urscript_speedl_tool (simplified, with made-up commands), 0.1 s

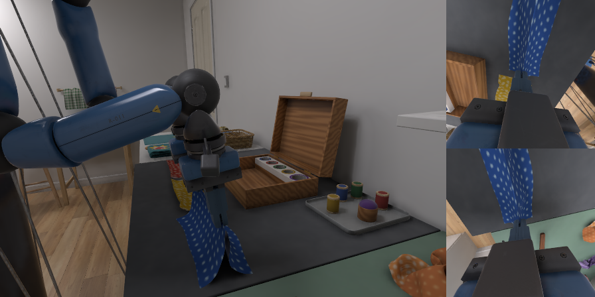R -17 229 410, 12 99 4, 95 -12 30, 2. L -68 229 572, 11 99 4, -95 12 -30, 2. Base. Camera 332, -1 24 97, 100 4 0

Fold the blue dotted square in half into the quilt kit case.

right: speedl(in_tool([0.000, 0.087, -0.065, -0.16, 0.01, 0.00]), a=5)
right: rq_move(241)
left: speedl(in_tool([0.001, -0.092, -0.077, 0.10, -0.03, 0.01]), a=5)
left: rq_move(243)
set_base([0.000, 0.000, 0.00])
